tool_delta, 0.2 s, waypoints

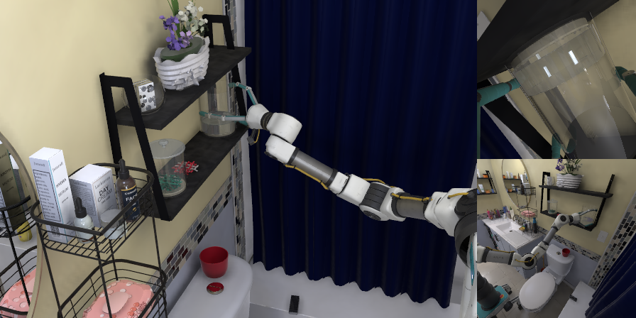R -77 719 1756, -69 0 73, -36 -87 -34, 145, tips 0 -67 201, 89 52 195, -58 33 199. Base. Camera 2079, -2 47 88, 100 4 0

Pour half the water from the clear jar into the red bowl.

R500500500500500499485t500501500i494496502m500500500 B500500500
